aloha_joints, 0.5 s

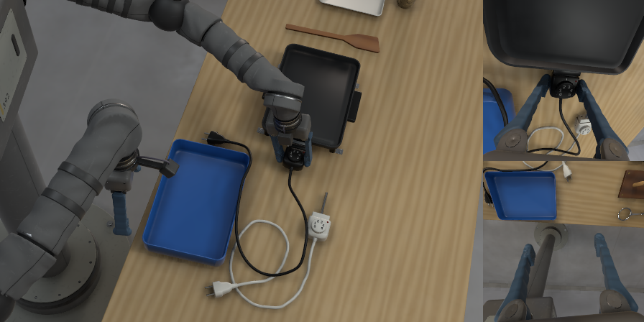R joints 113 56 -89 122 -111 124 -159, 400 -236 345, 0 0 -100, 7 -100 0, 124. L joints 73 8 -80 44 -138 86 93, 732 93 44, 21 -2 -98, 97 -15 21, 55. Camera 638 -858 1597, -2 51 -86, 99 13 5
[1.281, 0.146, -1.398, 0.765, -2.405, 1.506, 1.616, 0.44, 1.971, 0.977, -1.553, 2.135, -1.945, 2.164, -2.776, 1.00]

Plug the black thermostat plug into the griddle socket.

[1.285, 0.129, -1.408, 0.754, -2.422, 1.514, 1.637, 0.32, 1.971, 0.978, -1.553, 2.136, -1.944, 2.165, -2.775, 1.00]
